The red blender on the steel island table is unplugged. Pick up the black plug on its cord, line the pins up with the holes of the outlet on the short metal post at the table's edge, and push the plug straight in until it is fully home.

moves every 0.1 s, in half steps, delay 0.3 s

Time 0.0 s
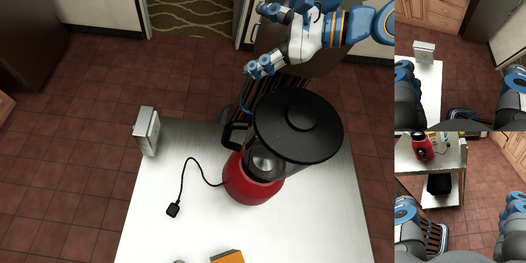C562 R512590498477545414404504528114t500428616i515570617m485570617e580511543 L535576345417544534517462591115t500572616i515429617m485429617e588495378

hold
R500502500 L500504500
R500512500e500512500 L500512500e500512500
R500524500e500526500 L500524500e501526503
R500536500e501538498 L500534500e501538503
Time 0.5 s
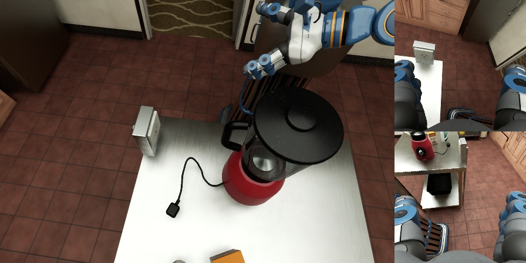C562 R512590498477545414404504528114t500428616i515570617m485570617e580511543 L535576344417544534517462591115t500572616i515429617m485429617e588495378

R500544500e500544500 L502544501e500542500
R502554501e495548504 L503554499e497546493
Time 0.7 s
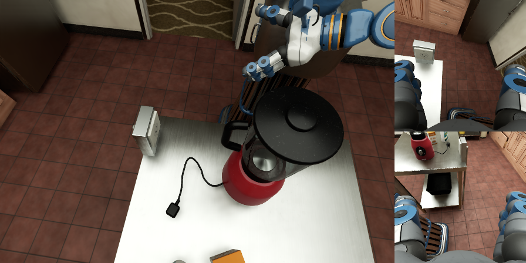C562 R512593498477545414404504528114t500428616i515570617m485570617e580514543 L535579345417544534517462591115t500572616i515429617m485429617e588497377

R503548499e496544502 L500548500e497544493
R501540498e500540500 L500540500e498540499
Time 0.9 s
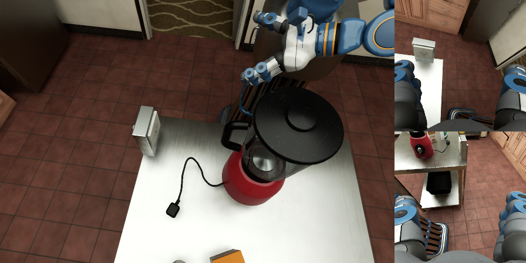C562 R512596499477545414404504528114t500428616i515570617m485570617e580516543 L535582344417544534517462591115t500572616i515429617m485429617e588500378

R500538500e500540500 L500540500e500540500
R500542500e500542500 L500542500e500542500
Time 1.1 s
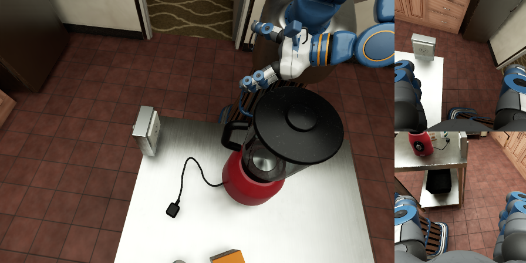C562 R513603499477545414404504528114t500428616i515570617m485570617e580522543 L535588345417544534517462591115t500572616i515429617m485429617e587505377

R500542500e500542500 L501542498e500542500
R500540500e500542500 L501540498e500542500
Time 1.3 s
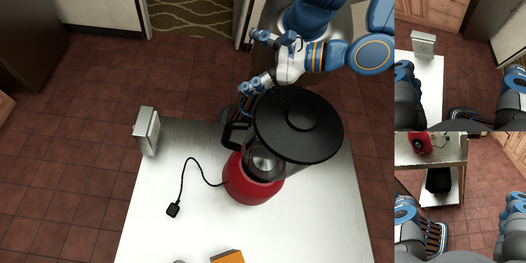C562 R512607498477545414404504528114t500428616i515570617m485570617e580526543 L535592345417544534517462591115t500572616i515429617m485429617e587509377

R500540500e500540500 L500540500e500540500
R502540501e500540500 L502540501e500540500
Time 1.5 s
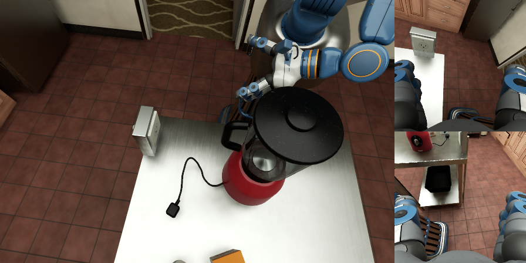C562 R512613498477545414404504528114t500428616i515570617m485570617e580533543 L535598345417544534517462591115t500572616i515429617m485429617e587516376

R502538501e501540498 L502538501e502540501
R500538500e503540499 L500538500e501540503
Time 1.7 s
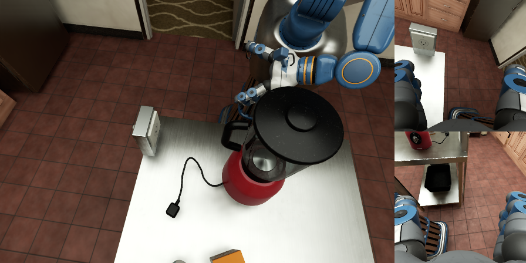C562 R512616498477545414404504528114t500428616i515570617m485570617e580535543 L535602344417544534517462591115t500572616i515429617m485429617e587518376

R500540500e500542500 L500540500e502542501
R500540500e500542500 L500540500e500542500
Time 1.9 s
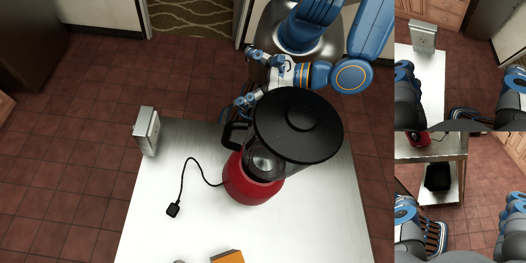C562 R513620499477545414404504528114t500428616i515570617m485570617e579540543 L535606345417544534517462591115t500572616i515429617m485429617e587523376

R500536500e503538499 L501536498e501540503
R500528500e507534497 L501528498e504536508
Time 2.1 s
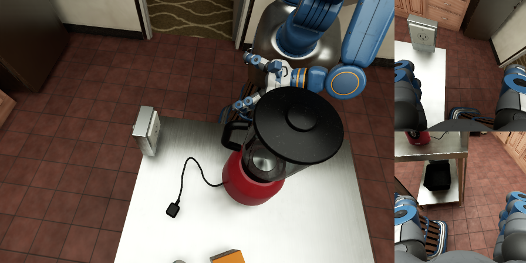C562 R512625499477545414404504528114t500428616i515570617m485570617e580544543 L535610345417544534517462591115t500572616i515429617m485429617e587527377

R501518498e505524496 L502518501e503526507
hold
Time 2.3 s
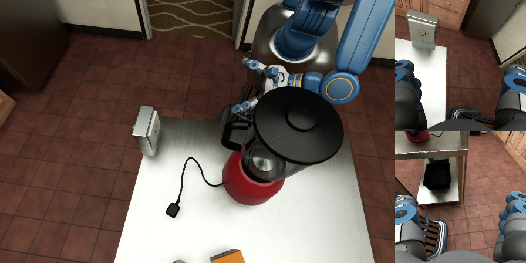C562 R512629498477545414404504528114t500428616i515570617m485570617e580549543 L535615345417544534517462591115t500572616i515429617m485429617e587532377

hold
hold
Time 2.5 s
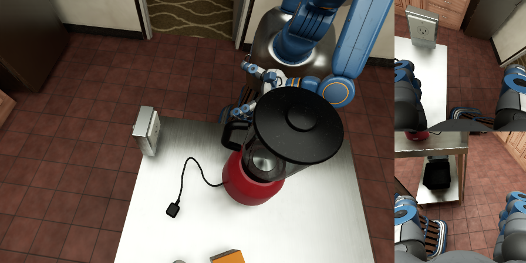C562 R512632499477545414404504528114t500428616i515570617m485570617e580553543 L535618344417544534517462591115t500572616i515429617m485429617e588536377

hold
hold
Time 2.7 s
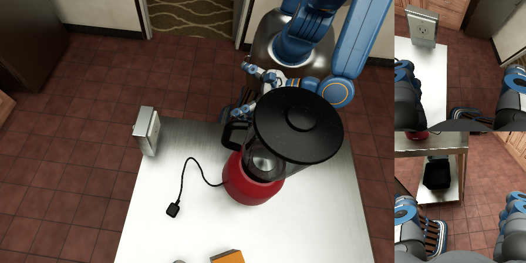C562 R512632498477545414404504528114t500428616i515570617m485570617e581554542 L535618345417544534517462591115t500572616i515429617m485429617e588537378

L485502504499498497500t500497500i500504500m500504500
R502500501 L465504510500494493500t500491500i500510500m500510500
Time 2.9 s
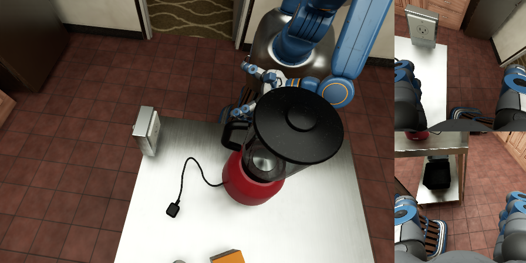C562 R512632498477545414404504528114t500428616i515570617m485570617e581554542 L535618345417544534517462591115t500572616i515429617m485429617e588537378

L443506513499490487500t500488500i500512500m500512500
L428508510498486482500t500489500i500511500m500511500
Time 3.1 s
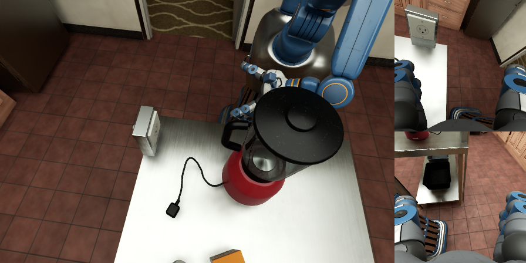C562 R512632498477545414404504528114t500428616i515570617m485570617e580554543 L534618345417544534517462591115t500572616i515429617m485429617e588537378

L419512499498480474500t500489499i500511499m500511499
L413516486498474467500t500489500i500511500m500511500
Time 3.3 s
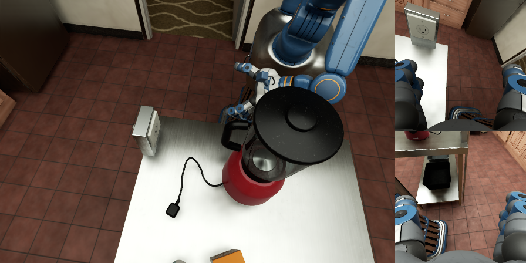C562 R513632498477545414404504528114t500428616i515570617m485570617e580554543 L530619346418547532513462591109t500567616i515436618m485436618e588536379

L419518470498472467500t500489500i500511500m500511500
L430518458495470468500t500489500i500512500m500512500
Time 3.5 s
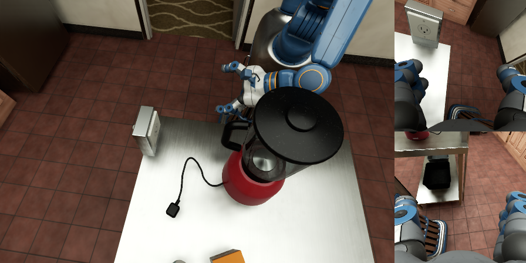C562 R513632499477545414404504528114t500428616i515570617m485570617e581554543 L521620347420554527505462592096t500560616i515442618m485442618e588536381

L439520447495468468500t500489500i500512500m500512500
L446522437494466469500t500489500i500512500m500512500
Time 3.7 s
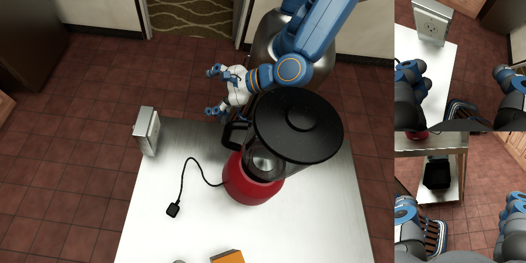C562 R513632499477545414404504528114t500428616i515570617m485570617e581554543 L512622345425564519491462592084t500554616i515448617m485448617e587535382

L453524430491464470500t500498500i500502500m500502500
L458524426490464472500t500489497i500509498m500509498
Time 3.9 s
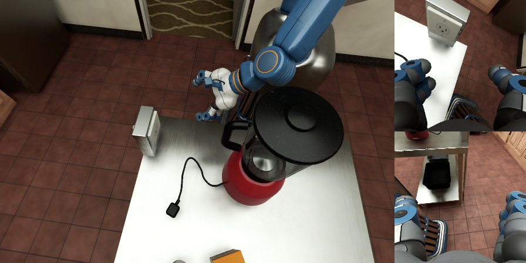C562 R513632499477545414404504528114t500428616i515570617m485570617e581554543 L503624338434575508473467590068t500547616i515456618m485456618e583538378

L462526420492464473500t500496500i500504500m500504500
R500500500 L468528414489464473500t500493499i500506499m500506499
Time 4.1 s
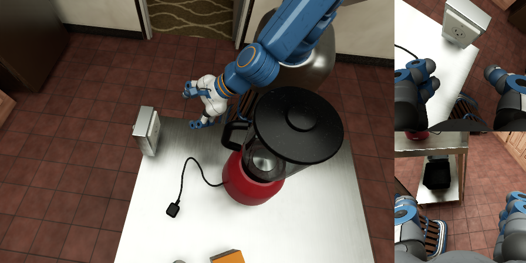C562 R513632499477545414404504528114t500428616i515570617m485570617e581554543 L497627331443582497458473587059t500542616i515461618m485461618e578540375

L475532411488464475500t500486496i500512497m500512497
L479532409488464475500t500500501i500500501m500500501
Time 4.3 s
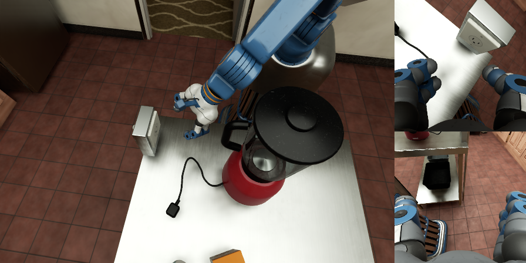C562 R513632499477545414404504528114t500428616i515570617m485570617e581554543 L494629325449586490448479583055t500540615i515462617m485462617e575542373

L483534407487466477500t500502501i500498501m500498501
L487536407486466478500
